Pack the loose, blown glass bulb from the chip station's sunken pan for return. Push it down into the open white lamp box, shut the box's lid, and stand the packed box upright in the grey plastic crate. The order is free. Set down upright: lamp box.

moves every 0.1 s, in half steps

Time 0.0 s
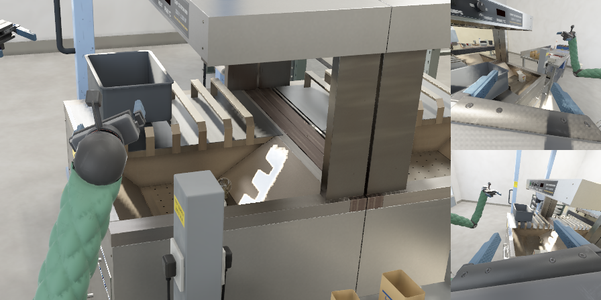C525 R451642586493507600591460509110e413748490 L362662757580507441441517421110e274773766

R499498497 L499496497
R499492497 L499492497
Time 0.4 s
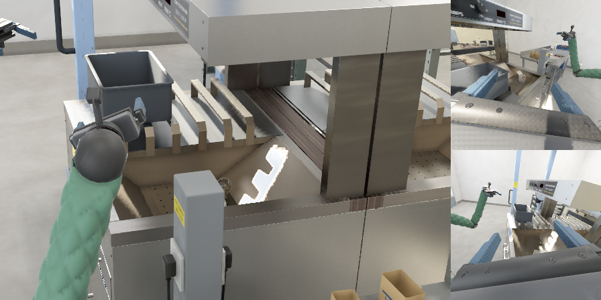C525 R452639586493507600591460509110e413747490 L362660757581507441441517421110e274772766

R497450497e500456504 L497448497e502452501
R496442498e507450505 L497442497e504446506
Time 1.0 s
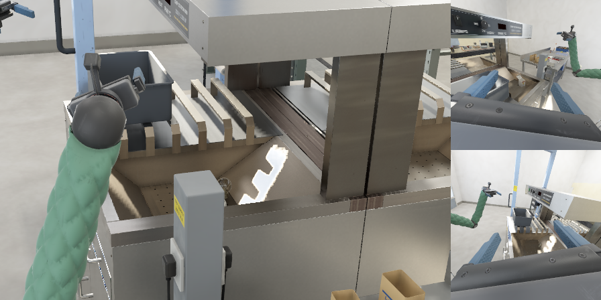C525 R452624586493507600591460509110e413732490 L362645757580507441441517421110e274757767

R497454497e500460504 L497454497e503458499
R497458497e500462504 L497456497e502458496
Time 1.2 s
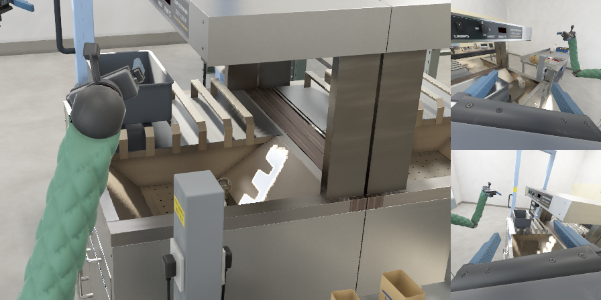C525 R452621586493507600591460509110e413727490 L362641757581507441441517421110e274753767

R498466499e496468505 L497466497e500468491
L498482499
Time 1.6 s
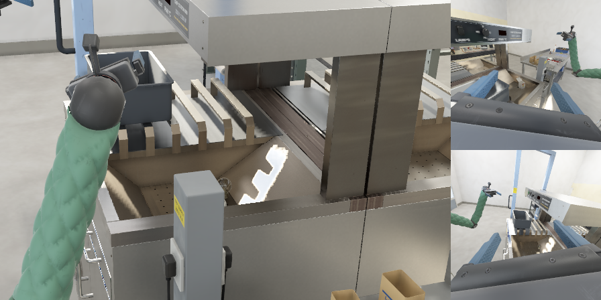C525 R452617586493507600591460509110e412723490 L362638757580507441441517421110e274749766

hold
hold
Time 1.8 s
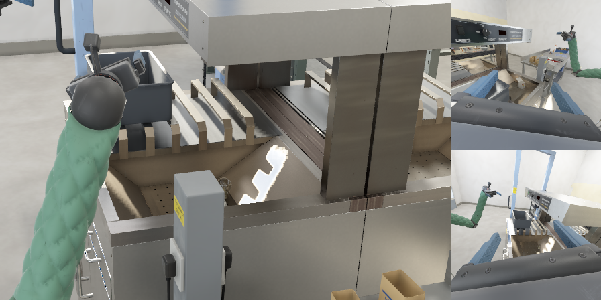C525 R452617586493507600591460509110e413723490 L362638757580507441441517421110e274749766

R498504510499504502500
R500516526496508505500 L497496497
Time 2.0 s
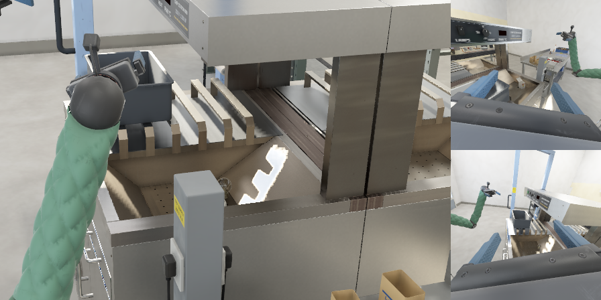C525 R452618588495508600592461507110e412723490 L362637757581507441441517421110e274748766

R502530545492512509500
R506542562488516512500
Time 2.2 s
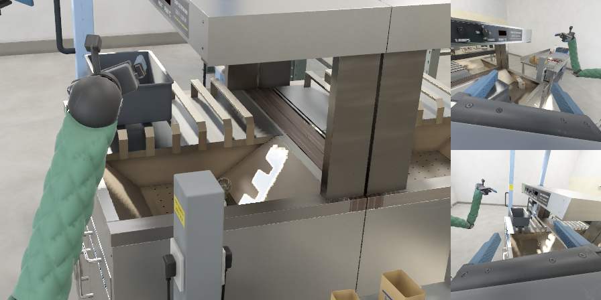C525 R452621593499511599593465505110e412723489 L362637757581507441441517421110e274748766

R507552578485520513500
R508556586485524515500e509494510
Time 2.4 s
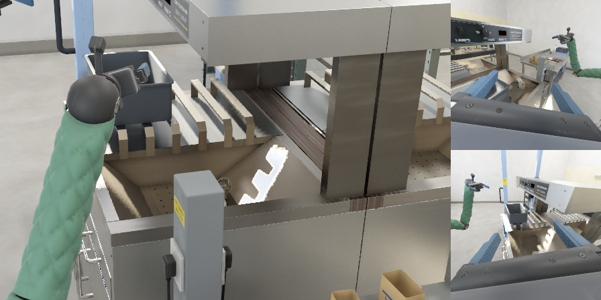C525 R453628602506517598595470499110e412722488 L362637757581507441441517421110e274749766

R507558588484524517500e513492519
R507560588483524519500e519490526
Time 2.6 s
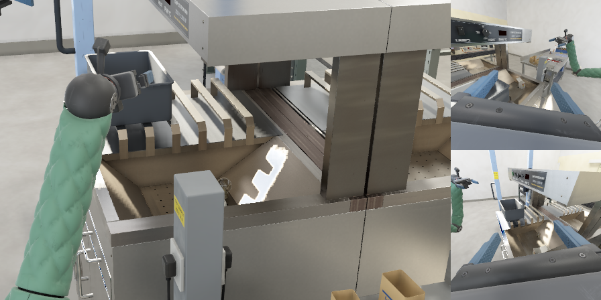C525 R454634612513523596597476493110e413721490 L362637757580507441441517421110e274748766

R507562588483526519500e524488535
R507562588481526518500e529490543
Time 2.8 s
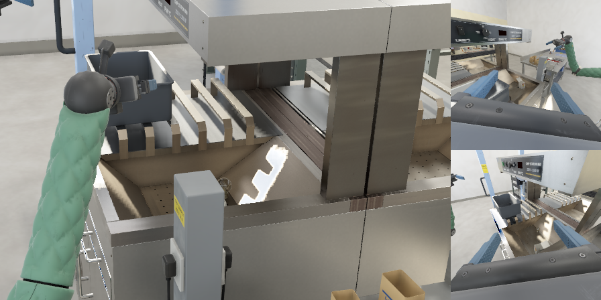C525 R455641621520530593597481485110e416720492 L362638757580507441441517421110e274749766

R507560588482526516500e532490556
R508560586482526516500
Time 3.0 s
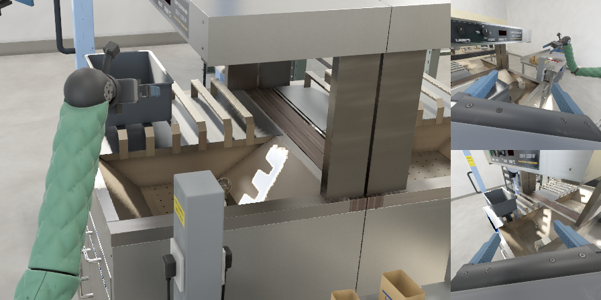C525 R456647631526537589596486478110e419719497 L362638757581507441441517421110e274748766

R507562588483526519500
R508558586483526519500
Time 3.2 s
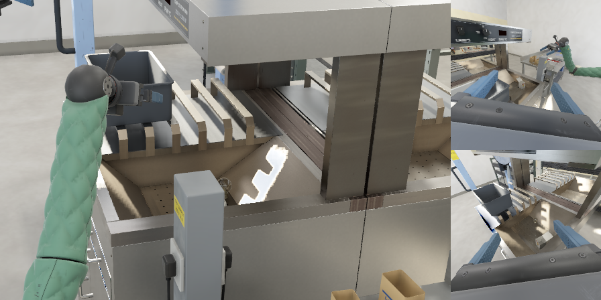C525 R457652637530543585595490472110e422718504 L362638757581507441441517421110e274748766

R508562586483524519500
R512560582484524517500
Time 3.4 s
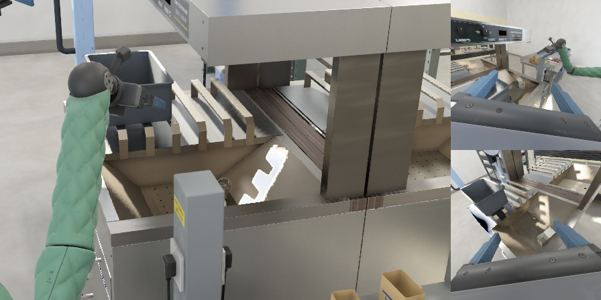C525 R458659647534550580593494464110e425717513 L362638757581507441441517421110e274748766

R515560581485524515500
R519560581485522515497
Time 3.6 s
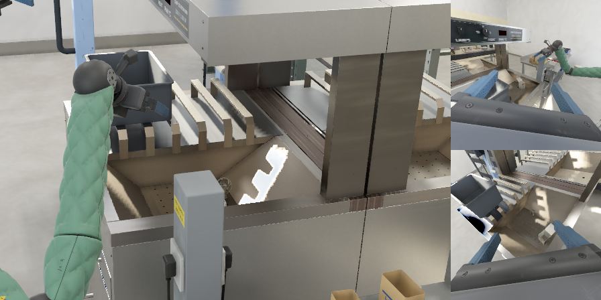C525 R460667658538558572589498454110e428717521 L362638757581507441441517421110e274748766

R522562579485522515500
R527562577485520513494e509504594
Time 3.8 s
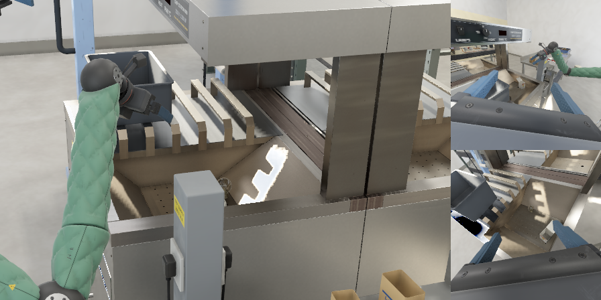C525 R463674667540564565585500448104e429716530 L362638757581507441441517421110e274748766

R532562575485520513500
R535562574487518514497
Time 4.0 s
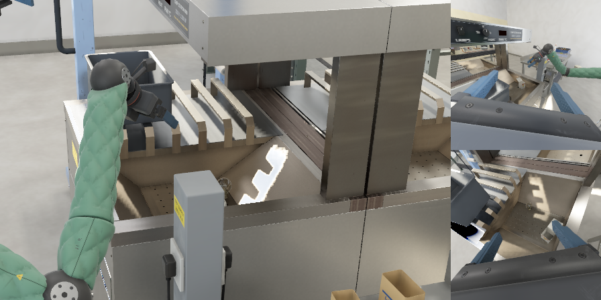C525 R467681675541569559581501442101e430717539 L362637757581507441441517421110e274748766

R540562572488518512500
R544562569489518510497
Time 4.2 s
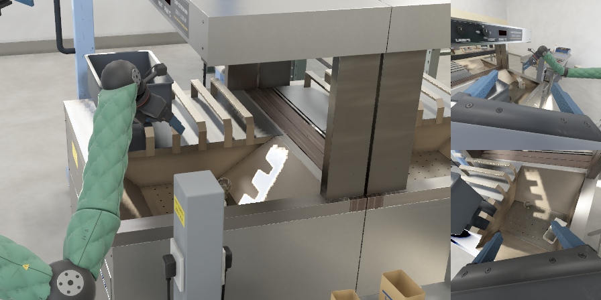C525 R471688683541574554578502437098e431716548 L362638757581507441441517421110e274748766

R547562567489516510500
R552562566489516510496
